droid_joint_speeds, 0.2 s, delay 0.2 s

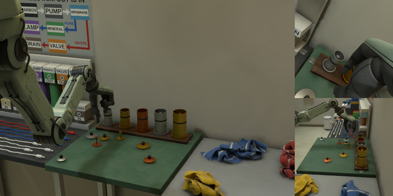R joints -26 26 88 -11 -75 15, 697 273 117, 6 0 -100, 98 16 6, 18, tips 20 30 149, 20 82 150, 8 52 88, -13 49 79. Torso joints 672. Base. Camera -595 -1107 895, 71 61 -36, 64 -77 -4

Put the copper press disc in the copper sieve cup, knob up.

[0.05, -0.45, 0.44, 0.12, 0.04, -0.18, 0.85, 0.000, 0.000, 0.000, 0.000, 0.000, 0.000, 0.000, 0.000, 0.000, 0.000, 0.000, 0.000, 0.000, 0.000, 0.000, 0.00]
